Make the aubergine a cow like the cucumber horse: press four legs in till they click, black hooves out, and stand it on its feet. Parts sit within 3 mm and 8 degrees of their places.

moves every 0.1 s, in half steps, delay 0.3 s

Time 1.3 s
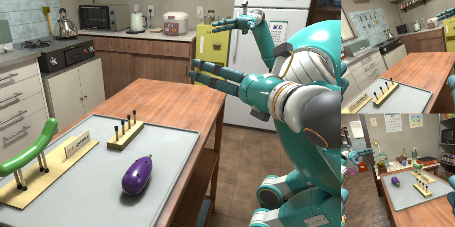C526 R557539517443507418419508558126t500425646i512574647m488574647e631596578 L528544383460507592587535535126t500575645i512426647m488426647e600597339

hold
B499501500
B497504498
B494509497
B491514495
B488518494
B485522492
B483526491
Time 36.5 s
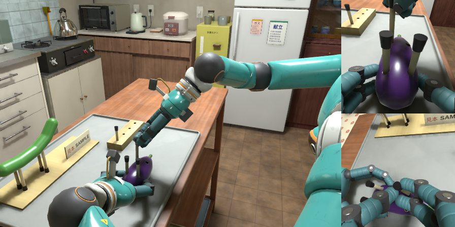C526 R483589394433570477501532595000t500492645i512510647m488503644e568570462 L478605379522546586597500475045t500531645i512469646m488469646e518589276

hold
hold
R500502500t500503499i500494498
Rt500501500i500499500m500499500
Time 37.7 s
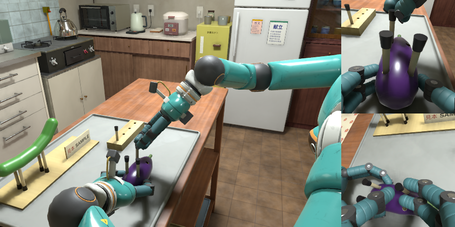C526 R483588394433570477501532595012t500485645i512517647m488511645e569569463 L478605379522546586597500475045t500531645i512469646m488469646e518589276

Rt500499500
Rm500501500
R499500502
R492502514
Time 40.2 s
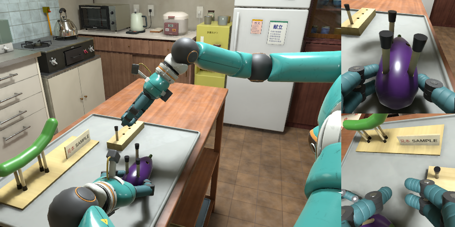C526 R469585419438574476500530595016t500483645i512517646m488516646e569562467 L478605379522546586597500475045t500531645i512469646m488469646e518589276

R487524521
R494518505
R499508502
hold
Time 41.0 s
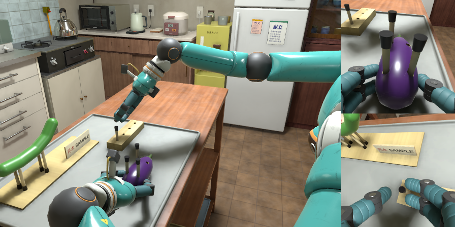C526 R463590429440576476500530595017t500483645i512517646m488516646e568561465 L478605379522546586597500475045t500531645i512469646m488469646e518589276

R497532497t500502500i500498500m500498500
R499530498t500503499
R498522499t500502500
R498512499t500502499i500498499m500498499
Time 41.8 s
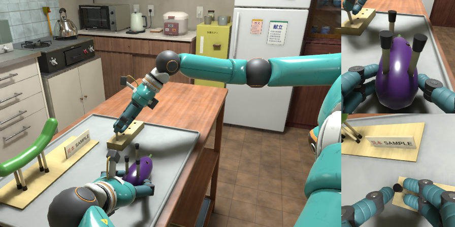C526 R462598428440576476500530595013t500484645i512515646m488515646e568566464 L478605379522546586597500475045t500531645i512469646m488469646e518589276

Rt500505500i500494500m500494500
R500502500t500505500
Rt500504500i500495500m500495500
R500500500t500499500i500499500m500494500
R500486500t500502499i500498499m500499499
R501472498t500505498i500495498m500498498
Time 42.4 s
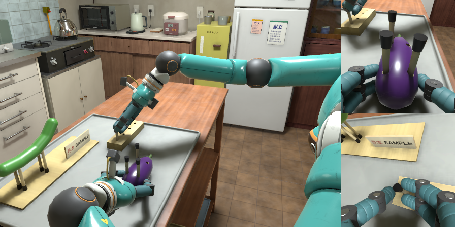C526 R462598428440576476500530595005t500488646i512511647m488510647e568566464 L478605379522546586597500475045t500531645i512469646m488469646e518589276

R507456492t500509496i500493497m500496497e498474508
R514448481500502500500i500492497e501472511
R532458457e505486512
R547474433499502502500e509502513
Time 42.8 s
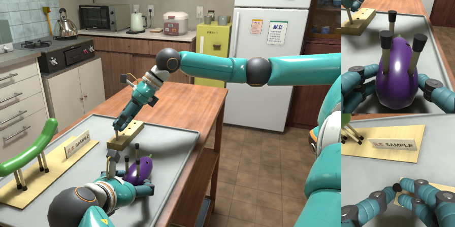C526 R463594428440576476500530595001t500490645i512510647m488506645e568563465 L478605379522546586597500475045t500531645i512469646m488469646e518589276

R557484421t500505498i500491496e507508511
R558486419499502502500e503506503
R557486421498502501500e499504496
R555488420498502501500e495504490
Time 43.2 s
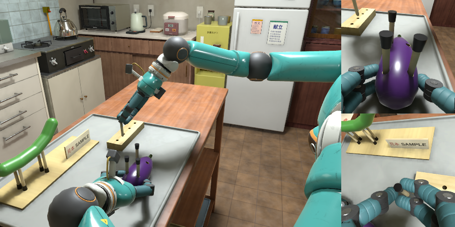C526 R471586417439576477501530595000t500491644i512510647m488503644e569562467 L478605379522546586597500475045t500531645i512469646m488469646e518589276

R551492426499502502500e492504485
R547496435499502502500e491504483
R530506455
R515520477
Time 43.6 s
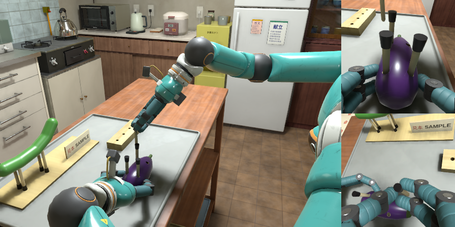C526 R483583400437574478502531595000t500491644i512510647m488503644e568563465 L478605379522545586597500475045t500531645i512469646m488469646e518589276

R505516491
hold
hold
hold
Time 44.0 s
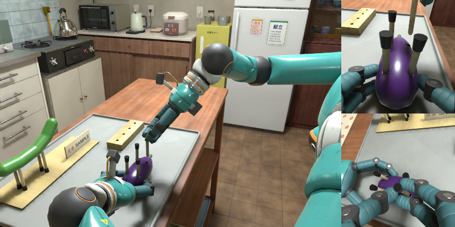C526 R489585392436574478503531595000t500491644i512510647m488503644e568565463 L478605379522546586597500475045t500531645i512469646m488469646e518589276

R500500500
hold
R500504500501500502500
R498508499503500505500
R498514501503500505500
R498516501503500505500
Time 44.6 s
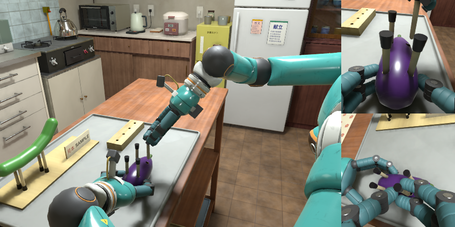C526 R489586392436573478503531595000t500491644i512510647m488503644e568565463 L478605379522546586597500475045t500531645i512469646m488469646e518589276

R500518500
R500518500
R498516499
R498512499
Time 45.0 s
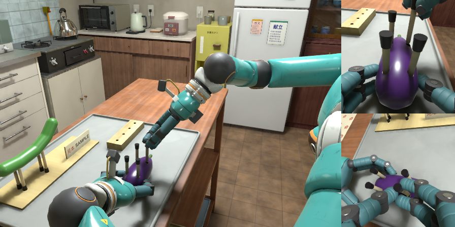C526 R489589392433571479502529596000t500491644i512510647m488503644e568568464 L478605379522546586597500475045t500531645i512469646m488469646e518589276

R500508500t500504499i500490496
hold
hold
hold
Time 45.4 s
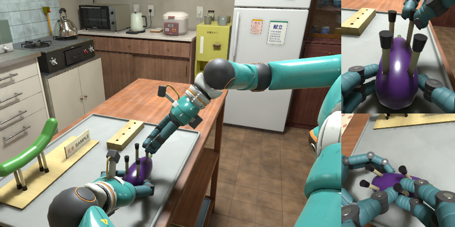C526 R489591392433571479501529596000t500491644i512510647m488503644e569570463 L478605379522546586597500475045t500531645i512469646m488469646e518589276

R498502499t500503499i500495498
Rt500501500i500501500
R500502500t500499500i500502500m500502500e501510496
Rt500497500i500503500m500503500
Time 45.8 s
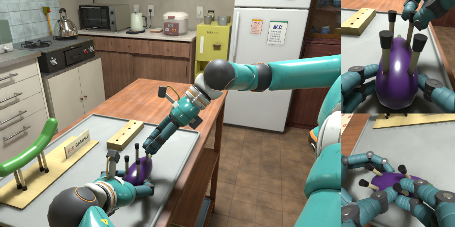C526 R489592392433571479502529596000t500490645i512510647m488503644e569570463 L478605379522546586597500475045t500531645i512469646m488469646e518589276

R501492502t500496500i500503500m500505501
R505480504t500494500i500505500m500508501e501504498
R507476504m500509502
R505480504i500502499m500508501
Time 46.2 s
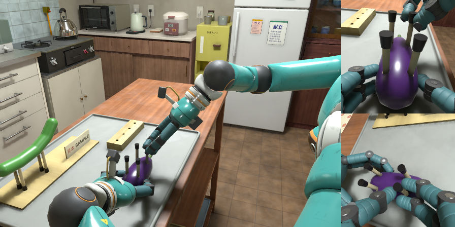C526 R489591392433571479502529596005t500488645i512513647m488505644e569571463 L478605379522546586597500475045t500531645i512469646m488469646e518589276

R501486502m500505501
Rt500499500m500503501
R500500500
hold
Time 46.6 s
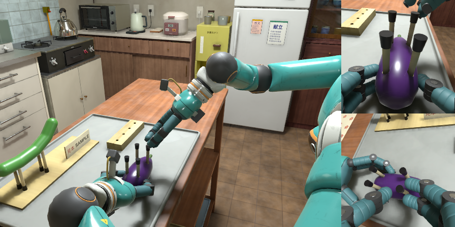C526 R490587392433571479501529596015t500483645i512516646m488515646e569570463 L478605379522546586597500475045t500531645i512469646m488469646e518589276

R499500504
R492502514
R486506525
R488516519
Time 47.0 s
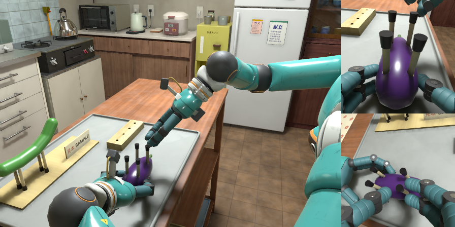C526 R490587393433571479501529596017t500483645i512516646m488516646e569570463 L478605379522546586597500475045t500531645i512469646m488469646e518589276

R494526505
R499532498
R500534500
R499534502
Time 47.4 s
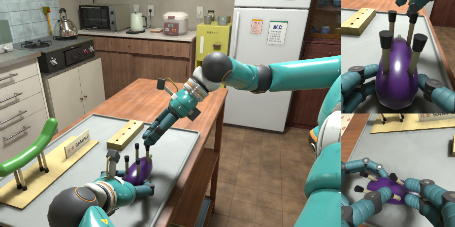C526 R488590396433571479501530596017t500482645i512516646m488516646e570572464 L478605379522546586597500475045t500531645i512469646m488469646e518589276

Rt500501501
hold
Rt500501502
R498530501
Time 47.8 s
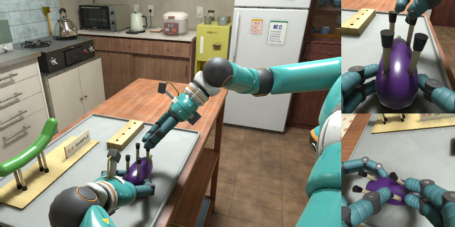C526 R488590396432569478500531595017t500482644i512516646m488516646e571574465 L478604379522546586597501475045t500531645i512469646m488469646e518589276

R498524501
R498518501e496492499
R498504499t500502501 L498498499498500493500
R500490500t500497501i500505500m500505500 L498490499496498486500
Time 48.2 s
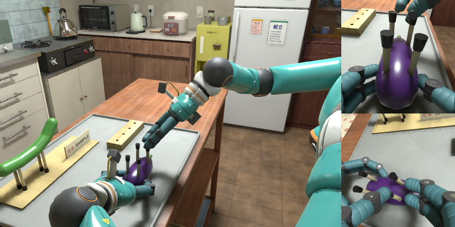C526 R488590396432570478501531595018t500481645i512516646m488516646e571574465 L478604379522546586597501475045t500531645i512469646m488469646e518589276

R503470503504498499500t500486501i500513500m500514500 L498480501494496479500
R509454505505494504500t500474500i500521500m500521500 L498470501492496472500
R516454511507488506500t500475499i500522500m500522500 L500468500489496467500
R518460518508484509500t500486499 L500468500489496467500
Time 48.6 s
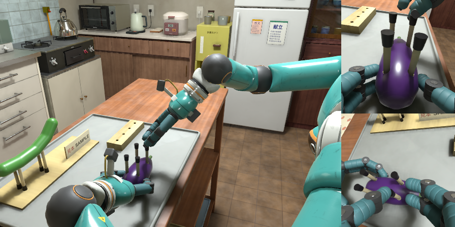C526 R488587396433571479501529596026t500478647i512521646m488521647e570571465 L478603379525546585597491477044t500531645i512469646m488470646e516587276

R518466518508484509500e516480532 L498470499489496466500e477466506
R516472515508484509500t500500499 L496474501489494466500
R513476512508482509500 L496480501489494466500
R509480511507482511500 L498484501489496466500
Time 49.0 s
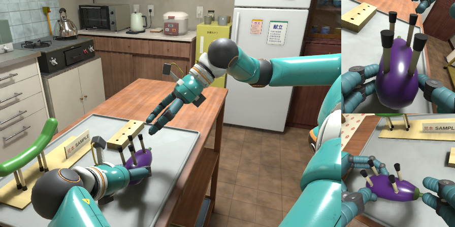C526 R492578399431568475489524596069t500455646i512542646m488541647e572566470 L478596379534545582592465481044t500531645i512469646m488470646e511580278

R505484510507482511500 L498486501489496466500
R504488507508482509500 L496488501489496466500
R501490504508484509500 L496488501489494466500
R499492504510484509500 L495486503489494466500
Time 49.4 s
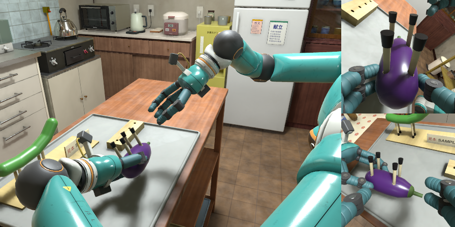C526 R494573402430565470475517595070t500456645i512543646m488542646e575565475 L477592379542542580580441489044t500531645i512469646m488470646e507576280

R498494501509482511500 L495488503489496466500
R496494501507482511500 L496488501489496466500
R496496501508484509500 L498488501489496467500
R496498501508484509500 L498488501489494467500
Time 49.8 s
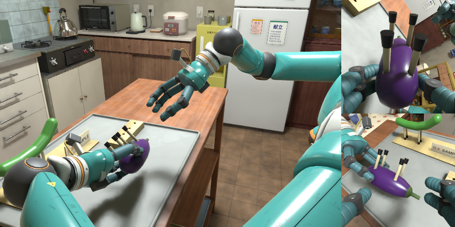C526 R494571402430562465461508592070t500456645i512543646m488542646e577564478 L477589379550536579562421497044t500531645i512469646m488470646e503574283

R494498500508482509500 L496488501487494465500
R494498500508482509500 L496488501489496466500
R493498502507482511500 L496488501489496466500
R494498500507484511500 L498488501489494466500e492492506
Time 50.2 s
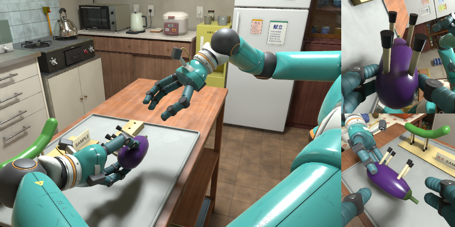C526 R492571402431560459449500586070t500456645i512543646m488542646e578564479 L476586379555529578539408506044t500531645i512469646m488470646e501573286

R494498500508484509500e503492505 L498488501489494466500
R494496500508482509500 L498488501489496466500
R494496500507482511500 L498488501489496466500
R494498500507484511500 L498488501489494466500
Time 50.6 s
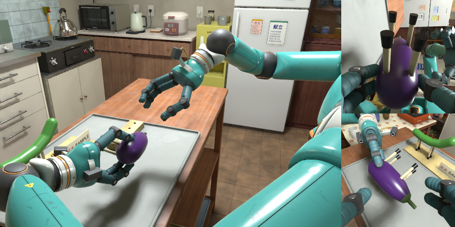C526 R491570402432557454439491579070t500456645i512543646m488542646e579563480 L475583379559520578514402515044t500531645i512469646m488470646e500572287

R494498500508484509500 L496488501489494466500
R494496500510482509500 L496488501489496466500
R494498500510482509500 L498488501489496466500
R494498500507484511500 L498488501489496466500
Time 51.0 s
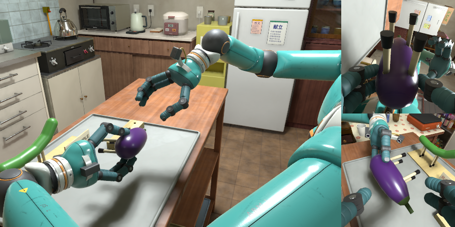C526 R490569402435555448430482569070t500456645i512543646m488542646e579563480 L475581380560511579487404523044t500531645i512469646m488470646e499572288

R492496500507484511500 L498488501489494466500
R492496500508482509500 L498488501489494466500
R494496500508482509500 L498488499489496466500
R494498500508484509500 L498488499489496466500
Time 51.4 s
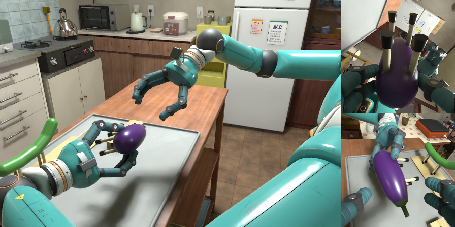C526 R488569402438554443423472558070t500456645i512543646m488542646e579562480 L474578380559501581461413529044t500531645i512469646m488470646e499571288

R494498500508484509500 L498488501487496467500
R494498498508484509500 L498488501489494467500
R496498499506488508500 L498488499489494466500
R496498499505490506500 L498488499489496466500
